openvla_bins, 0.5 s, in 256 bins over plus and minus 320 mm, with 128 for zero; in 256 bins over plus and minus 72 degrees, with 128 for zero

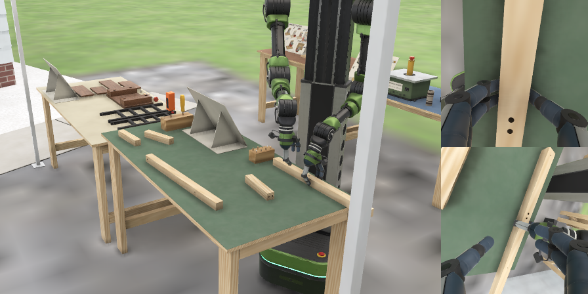R 313 38 2104, 31 64 70, 41 -76 51, 60, tips 0 -39 145, 12 38 146, -12 38 146. L 426 157 2236, 8 94 35, -84 25 -48, 29, tips 0 23 144, 12 -23 146, -12 -23 146. Base. Camera 1815, 0 -92 -38

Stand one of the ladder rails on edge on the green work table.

128 128 128 128 128 128 121 128 128 128 128 128 128 128 128 128 128 128 128 128 128 128 68 128 142 134 128 115 133 128 115 133 128 128 128
